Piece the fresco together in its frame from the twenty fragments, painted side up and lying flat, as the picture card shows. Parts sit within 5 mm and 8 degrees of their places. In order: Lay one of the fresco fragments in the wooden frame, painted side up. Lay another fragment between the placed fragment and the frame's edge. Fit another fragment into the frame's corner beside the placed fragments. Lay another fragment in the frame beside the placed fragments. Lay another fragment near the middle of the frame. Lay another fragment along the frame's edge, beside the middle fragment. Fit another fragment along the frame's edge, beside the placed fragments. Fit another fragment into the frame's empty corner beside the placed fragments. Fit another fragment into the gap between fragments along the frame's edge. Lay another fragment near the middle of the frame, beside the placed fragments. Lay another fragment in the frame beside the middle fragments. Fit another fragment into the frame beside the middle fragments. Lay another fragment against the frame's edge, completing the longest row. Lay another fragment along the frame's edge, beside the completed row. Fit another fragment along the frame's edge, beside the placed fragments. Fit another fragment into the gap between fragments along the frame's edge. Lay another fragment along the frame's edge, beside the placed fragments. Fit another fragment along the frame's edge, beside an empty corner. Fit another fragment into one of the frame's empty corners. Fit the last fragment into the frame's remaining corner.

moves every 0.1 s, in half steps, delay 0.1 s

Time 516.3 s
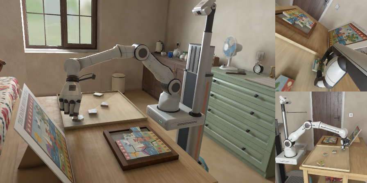C517 R427620516500600497520497402025t524533656i524597657m509562598r486559587l470557579e507537595

R501484503t500509497i501491497m500501497r500501497l500501498
hold
Rt501510497i502490496m500501498r500501497l501500498
hold
Rt501511497i502489496m500500497r499501498l501501498
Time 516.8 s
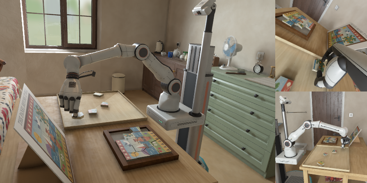C517 R427618516500600497520497402026t523533655i524597657m509563594r486560583l469558576e507536595

R502496501
R509490497t501512496i502487495m500500497r500501498l500501498
R523484493
R552480481m500501498r500501498l500500498
R580478466
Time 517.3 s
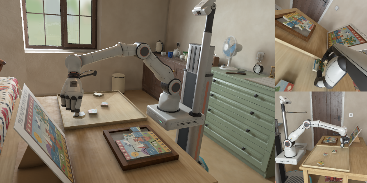C517 R433616514500600497520497402026t524533655i524597657m509563590r486561581l469559573e511533596

R602482456499498502500
R609490454499498504500
R610496455
R613498454497500501500
R611498453497498501500
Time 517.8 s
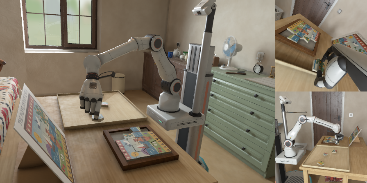C517 R459614502498600496520497402026t524533655i524597657m509564589r486561580l469559573e527522596

R610498455499498502500
R605504457499498502500
R596508461
R575510469
R555508477497500501500
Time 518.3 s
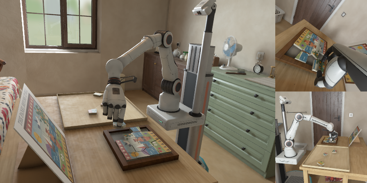C517 R487615490496600496521497402026t524533655i524597657m509564589r486561580l469559573e541515597

R533504489
R516498497
hold
hold
hold
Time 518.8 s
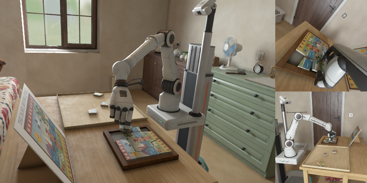C517 R493616487495600495521497402026t524533655i524597657m509564589r486561580l469559573e545514597

hold
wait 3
R501500503501500498500
R501502503
R501506503
R501508503
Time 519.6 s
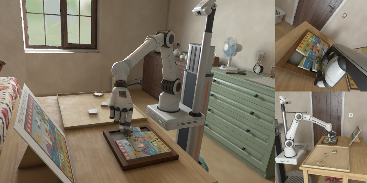C517 R493617487496600496521497402026t524533655i524597657m509564589r486561580l469559573e544514597

R502508501
R500506500
R502506501
R503506499
R503506499
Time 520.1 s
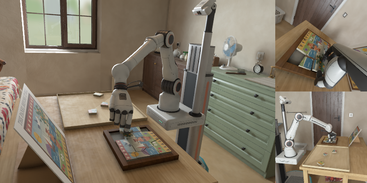C517 R493620487496600496521497402026t524533655i524597657m509564589r486561580l469559573e544515596

R501506503498500499500
R501506504494500498500
R500504506492500498500
R502500507492500500500
R502500507492500500500
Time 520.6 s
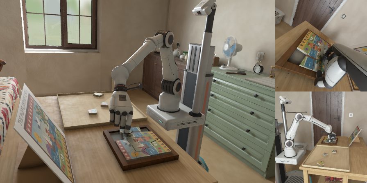C517 R493622487497600492521493403026t524533655i524597657m509564589r486561580l469559573e543515596

hold
R501500504
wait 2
Rt501506499i501493498
R501498503t500499500i500499500
R501496503i500501500
R501494503t500498500i500502500
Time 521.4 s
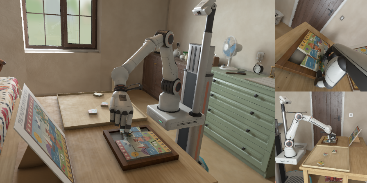C517 R494622487498599489521490403027t524533655i524597657m509564589r486561580l469559573e543514597

R499488502t500497500i500503500
R499482502t499498501i499504500m500498507r500497504l500500504
R495478509498504499500t499500500m500499508r500498504l500498505
R486476519499512497500m500500508r500497509l501497508
R469482540501528496500t500501500m500500508l501498506
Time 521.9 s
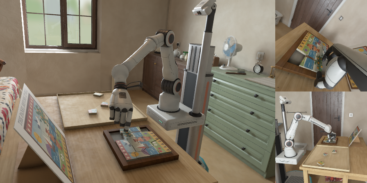C517 R493618488498599489519489402030t523531656i523602657m509563596r486559584l468558577e544514598

R452490560504544495500m500499507r500500505l500501504
R438496577502556494500m500499506r500500503l501500502
R434498584503562497500r500500503l501500502
R431500587503562497500l501498503
R431498585505562497500r500500502l500499502
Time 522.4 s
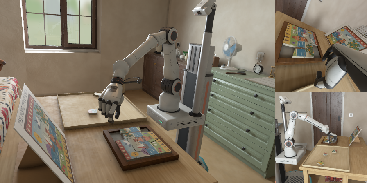C517 R477617507499600491472491404029t523531656i523602657m509562605r486558592l470556583e550510608

R438500579504556499500
R446498567504548501500
R449500562504544499500l501500500
R452500560506544500500
R452500560506542502500
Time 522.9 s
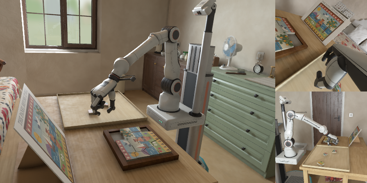C517 R460617527499600494427496432029t523531656i523602657m509562605r486558593l470555585e555508615

R452500558506542502500
R452506560504544501500
R449512562504544501500
R454514555506540502500
R461512544506532502500
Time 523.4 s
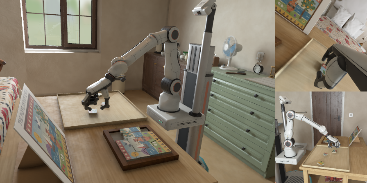C517 R447619543499600497406498466029t523531656i523602657m509562605r486558593l470555585e553508615

R473508532504522501500
R488504519504512501500
R496502507
hold
hold
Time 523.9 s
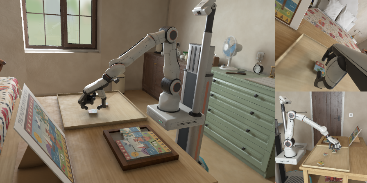C517 R443621547498600498403498476029t523531656i523602657m509562605r486558593l470555585e551509614

hold
hold
hold
hold
R501502503499502502500
R501506504
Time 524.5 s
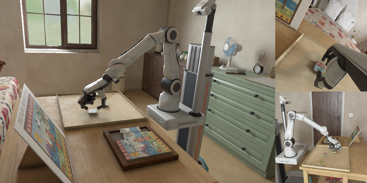C517 R443621547498600499403498476029t523531656i523602657m509562605r486558593l470555585e551509613

R501510504
R501512504
R501512503
R500508500
hold
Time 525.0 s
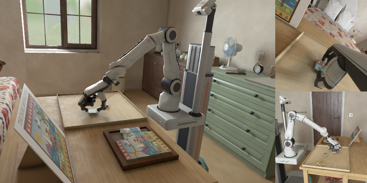C517 R443624548497600499403497477029t523531656i523602657m509562605r486558593l470555585e550509613

hold
R501498503
hold
Rt501503499i501497499
Rt501505499i501495499
R502500501
Ri500495500
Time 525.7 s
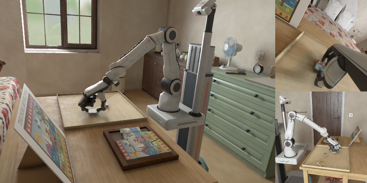C517 R443625547497600499403497477024t524534655i524598657m509562605r486558593l470555585e550509613

Rt500502499i500498499
Rt500506498i501494498m500500497r500500497l500501497
Rt501511497i502490496m500499495r500500496l501500496
R499498502t501512497i502489496r500500496l501501496
R499494502m500500495r500500496l501501496
R501486503m500500495r500500496
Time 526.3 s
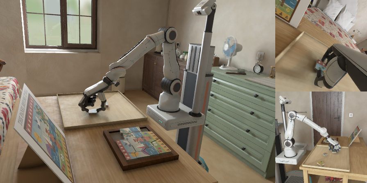C517 R443625547497600499403497477024t524535655i524598657m509561601r486557590l470556581e550509613

R502476501r500501496l500501497
R500472500m500500496r500501496l500501497
R500472500m500500496r500501496l500501497
R501478503
R501484503m500501496r499501497l500501497
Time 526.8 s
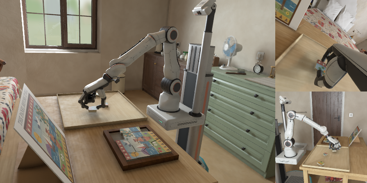C517 R443619547497600499403497477024t524535655i524598657m509561593r486558583l470558575e552508614

hold
hold
Rt501512496m500502498r500502498l500501499
hold
R502496501
R506492494
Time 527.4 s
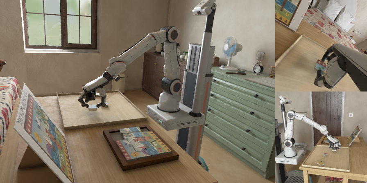C517 R443618547497600499403497477025t524535655i524598657m509564589r486561579l469560572e553508614

R512486481
R528482452500498500500
R544482426500496500500
R556488407500496500500
R561494398
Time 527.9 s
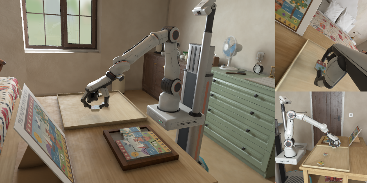C517 R451614535497600499403497475025t524535655i524598657m509564589r486561579l469560572e554508613

R562496394499496497500
R563498392499494497500
R563498392
R562498394498496499500
R561498398496496499500
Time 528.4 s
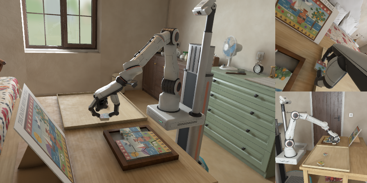C517 R468614505497600499404497472025t524535655i524598657m509564589r486561579l469560572e552511603

R561498398496494499500
R559504399
R553508410499496497500
R543510430
R531506449496498499500
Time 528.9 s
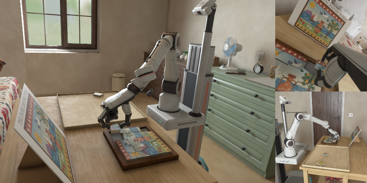C517 R484616478498600499405498469025t524535655i524598657m509564589r486561579l469560572e552516587

R518504470
R508500488498498499500
R503498499
hold
hold
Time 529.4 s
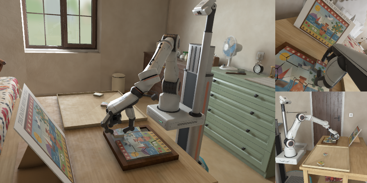C517 R488617472498600498405498468025t524535655i524598657m509564589r486561579l469560572e552519582

hold
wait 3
R501500503
R501502503497500501500
R501506503
R501508503
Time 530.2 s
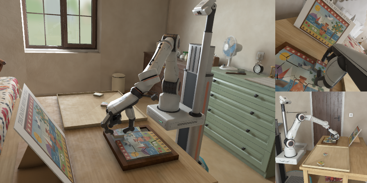C517 R488618472498600497405497468025t524535655i524598657m509564589r486561579l469560572e552519582

R501508503
R501508503
R503506503
R506506502
R506504502
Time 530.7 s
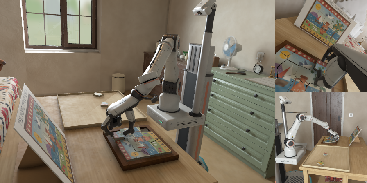C517 R488621472498600497405497468025t524535655i524598657m509564589r486561579l469560572e552519582

R501504503501500498500
R499504502502500494500
R496502501503500490500
R496500501504500489500
R496500499503500490500
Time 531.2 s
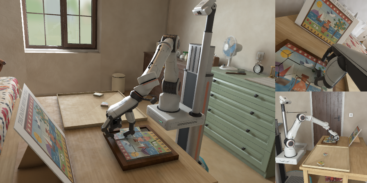C517 R489622472502600498405501468025t524535655i524598657m509564589r486561579l469560572e551520580

R497500501502500494500
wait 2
Rt500509497i501492497
R499496502t500503499i500497499
Rt500499500i500501500
R499494502t500498500
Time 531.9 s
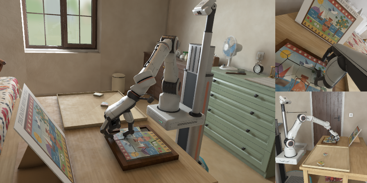C517 R488622472507600500405506468025t524535655i524598657m509564589r486561579l469560572e549521579

R501488503t500498500i500503500
R501482503t500498500
R499476510m500498507r500500504l501497504
R494474525500502500500m500497510r500498505l500498504
R486482558500504500500m500498512r500497510l500498506
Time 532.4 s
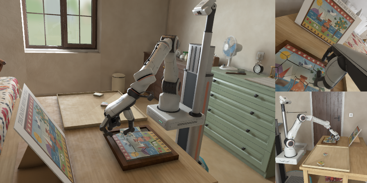C517 R488619473507600500405506468029t524532655i524601657m509563590r486561580l469559573e550520581

R478492590501506503500m500500509r500499506
R471496613501508503500t499501500m500501506r500500505l502497505
R469498620501508503500t499501499r500500503l502498504
R468500624501508503500m500500502l501499504
R468500622501510503500r500500503
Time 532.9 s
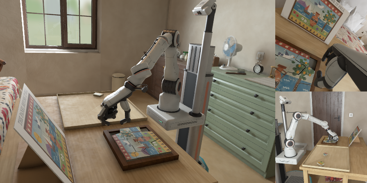C517 R481617496505600499404504473028t523532655i524601657m509562604r486558590l470555581e553512597

R468498624501510503500r500499502l500500502
R468498622503508503500r500499502
R468500624503508503500
R468500622501510503500
R468500622501510504500
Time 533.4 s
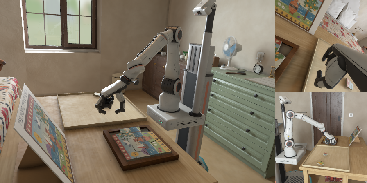C517 R471617529502600499402502481027t523533654i524601657m509562605r486557594l470555584e560507615

R466500621503510505500
R466500621503510503500
R466502621503508503500
R470508616503508503500
R473514607503508503500
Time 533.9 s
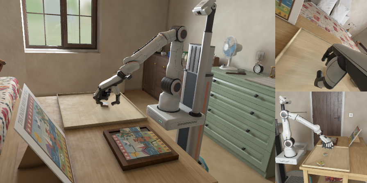C517 R462617562500600498401499489027t523533654i524601657m509562605r486557594l470555584e570507626

R478514585503508503500
R483512562503506503500
R489506534
R495504517
hold
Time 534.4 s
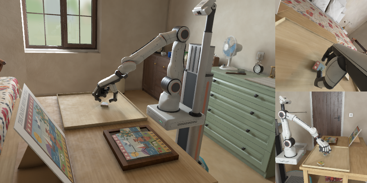C517 R456621583498600498400498495027t523533654i524601657m509562605r486557594l470555584e574507627

hold
R499498502
hold
hold
hold
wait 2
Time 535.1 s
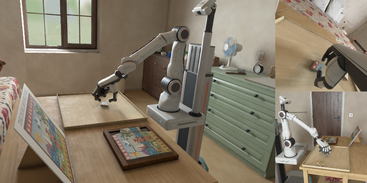C517 R456621584498600500400497495027t523533654i524601657m509562605r486557594l470555584e573507627

hold
R498500499
hold
R500500500
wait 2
R501502503
R501506503
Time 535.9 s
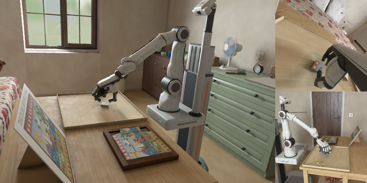C517 R455621583498600499400497495027t523533654i524601657m509562605r486557594l470555584e573507627

R501510503
R499512502
R499510502499502502500
R500508500
hold
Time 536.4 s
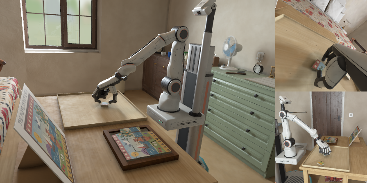C517 R455624584497600499400497495027t523533654i524601657m509562605r486557594l470555584e572507626

hold
hold
R501500503t501507500i500496500
R499502502
Ri500495500
R500500500t500499500i501495500
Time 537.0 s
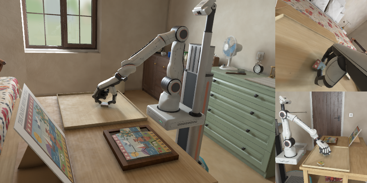C517 R455625584497600499400497495020t524538654i524597657m509562605r486557594l470555584e571507626

Rt500496500i501495500
Rt500497500i500499499
Rt500502499i500497498m500500499r500500499l500501499
Rt500506499i500496498m500500496r500501496l500501497
R502496501t500506499m500499495r500500496l501501496
R502492501t500504500m500500496r500500496
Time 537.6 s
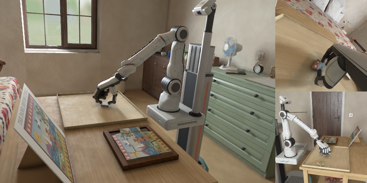C517 R455625584497600499400497496018t524537654i524592655m509562604r486557592l469556583e571507626

R500486500m500500497r500501497l501501498
R499480502t501504499i501496499m500501497l500501498
R499474502t501505498i501495499r499501497l500501498
R500472500t501506498i501494498m500501497l500500498
R500478500t500507498i501493498r499501497l500500498
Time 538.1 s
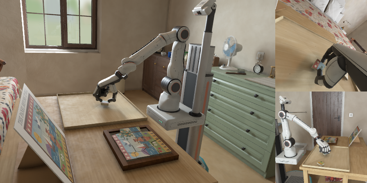C517 R455621584497600499400497495017t524539655i524593656m509562598r486558587l470557579e574507627

R500486500i501492497m500500497l500500498
Rt500508497r500501497
Rt501509497i502491496m500500497l501501498
hold
Rt501510497i502490496m500501498r500501498l501501498
